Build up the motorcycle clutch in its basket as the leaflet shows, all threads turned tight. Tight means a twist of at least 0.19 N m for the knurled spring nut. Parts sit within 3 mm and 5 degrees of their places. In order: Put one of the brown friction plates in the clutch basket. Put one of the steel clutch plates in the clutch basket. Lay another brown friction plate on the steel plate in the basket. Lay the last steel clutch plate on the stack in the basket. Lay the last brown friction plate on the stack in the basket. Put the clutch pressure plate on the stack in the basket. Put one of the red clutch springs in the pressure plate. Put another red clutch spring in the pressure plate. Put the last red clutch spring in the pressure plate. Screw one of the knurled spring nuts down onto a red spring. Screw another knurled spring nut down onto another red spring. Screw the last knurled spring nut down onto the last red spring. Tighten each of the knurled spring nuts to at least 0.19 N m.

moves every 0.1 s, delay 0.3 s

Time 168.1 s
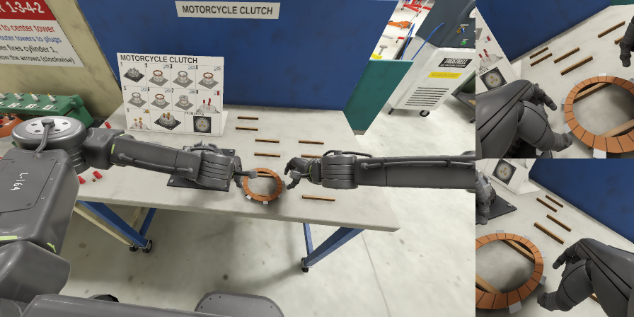C549 R542617332474597500502500600027t513512604i512567605m505537562r492534555l482533550e615544277 L505617333526597500498500400027t513488605i513433605m505464562r492466556l482467550e418559308

R498499499 L499499499
hold
L499500500
hold
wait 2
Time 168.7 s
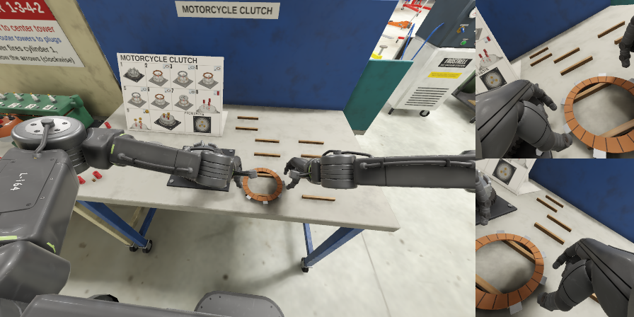C549 R542617332474597500502500600027t513512604i512567605m505537562r492534555l482533550e615544277 L505617333526597500498500400027t513488605i513433605m505464562r492466556l482467550e418559308

R499499502501496500500 L499499496500496500500e506494503
R499499505501492501500 L499499493500492500500e509490505
R499499507500489501500 L499499491500489500500e514486507
R499499507500488500500 L499499491500489500500e515490506
R499499507500488500500e499500501 L499500491500489501500e514492505
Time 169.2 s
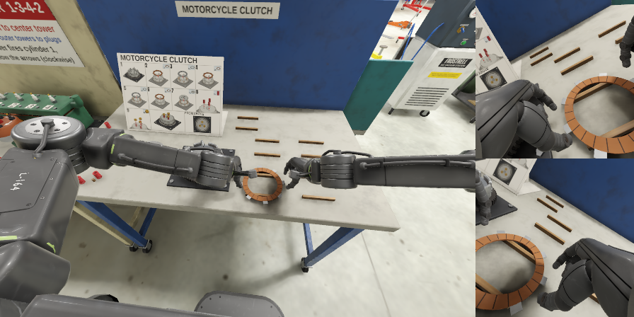C549 R542617332474597500500500600027t513512604i512567605m505537562r492534555l482533550e615544277 L505617332526597500501500400027t513488605i513433605m505464562r492466556l482467550e419557309

R499498506501490500500e500501501 L499499492500490501500e514491505
R499499503e500502501 Le510492504
R499500501500497500500e500501501
R499500499500499500500e498501502
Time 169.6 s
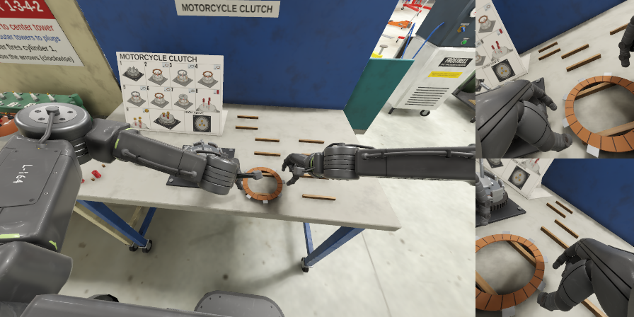C549 R541616335474597496485500599027t513512604i512567605m505537562r492534555l482533550e615543277 L504616329526597504514500401027t513488605i513433605m505464562r492466556l482467550e424553311

Re499500501
hold
R500501499 L499501499
R500510499 L500510499e504500502
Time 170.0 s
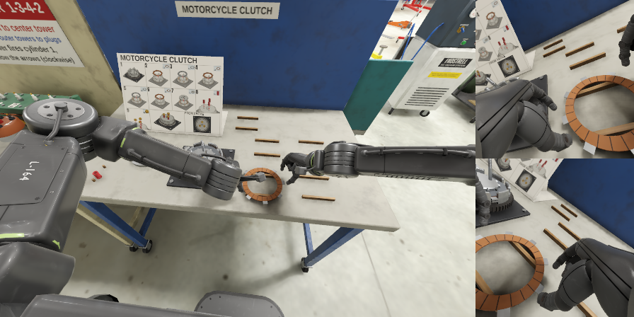C549 R541617336474597495481500598027t513512604i512567605m505537562r492534555l482533550e615544277 L504617329525597505518500402027t513488605i513433605m505464562r492466556l482467550e425553312

R499519499 L500520498500499499500e509501503
R498520499 L501521499e511499504
R497516498 L502516499e510499504
R492508497 L506507501e512496504
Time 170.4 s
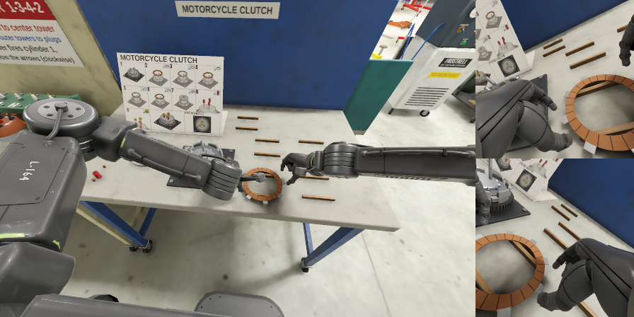C549 R541619336474597495481500598027t513512604i512567605m505537562r492534555l482533550e615546278 L504619329525597505518500402027t513488605i513433605m505464562r492466556l482467550e427553312

R488503497 L510503501e515495504
R490499498 L509499501e515492503
R495497498 L505497500e511489502
R497488499 L501488500t505500500e506481500
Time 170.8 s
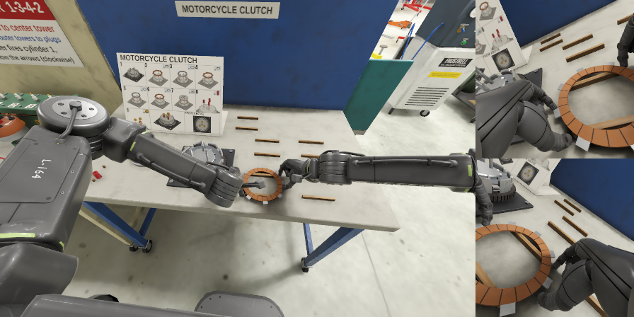C549 R540625335474597495481500598027t513512604i512567605m505537562r492534555l482533550e613549280 L506625329526597505519500402027t512488604i513433605m505464562r492466556l482467550e431552313

R495476500500500500500 L498477500t507500500e499475498
R488465503t502501501i502500500 L490465503500501500500t508500500e486471493
R479458505500501500500 L481458506i501501500e473470488
R470456508 L472456511500501500500t504500500e463471482
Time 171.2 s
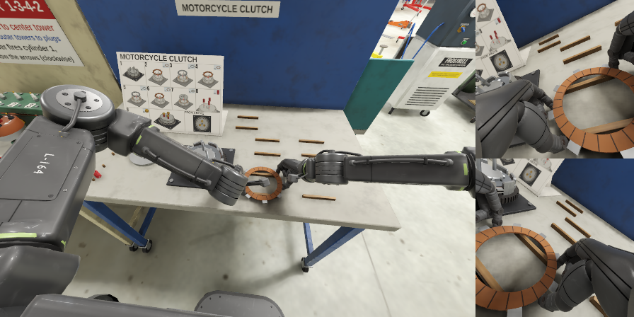C549 R538622335474597496482500598028t511511604i512566605m505537562r492534555l482533550e613547280 L507622329526597505519500402027t508487604i512433605m505464562r492466556l482467550e433545313

R464458511500502500500t503502500 L466458513500502500500t504499501i501501500e456473477
R459464513500502500500 L460465516500502500500e453480473
R455470514500502500500 L457470518500503500500t504499501e449491470
R452478515500503500500t504501500i501498500 L453478519500503500500
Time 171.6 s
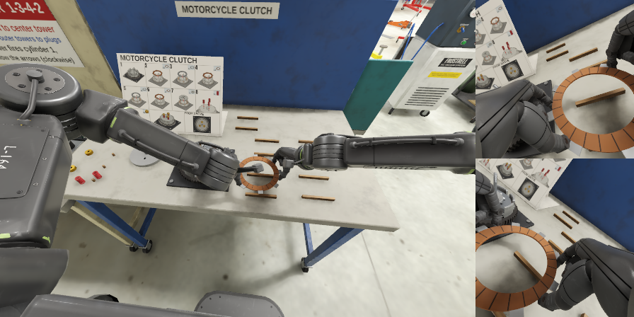C549 R531608338474597496483500599028t511511605i513568605m505537562r492534555l482533550e607538284 L500608332526597505518500402028t512489604i512433605m505464562r492466556l482467550e421535308

R450484516500503500500 L451485519500503500500t504498500
R449489516 L451490519
R450492516500502500500t504501500e453498522 L453493519501502500500i501501501
R453494515501502501500i500497500e453499519 L455494518501502500500
